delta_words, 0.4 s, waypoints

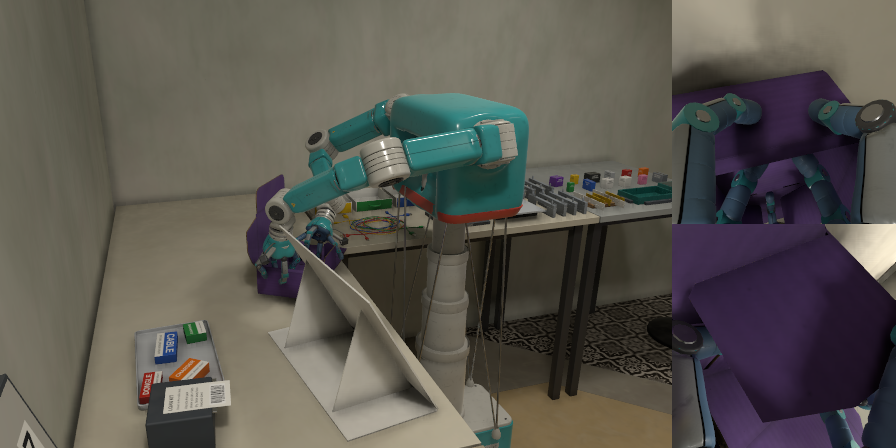R -84 677 1614, -30 54 -78, -19 -84 -51, 63, tips 0 -36 120, 94 0 110, 0 40 123, -90 0 114. L -161 649 1431, -13 95 28, -91 -1 -41, 45, tips 0 32 122, 30 0 122, 0 -26 120, -18 0 119. Base. Camera 1538, 0 34 94, 100 1 0

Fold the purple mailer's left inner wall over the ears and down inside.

R down 8 near 2 tipaway 0 open 21t500479501i499500501m500500500r501500501 L right 25 down 3 near 2 tipaway 1 tipright 1 open 11t500500501i502500501m500489502r490500503 B500500500
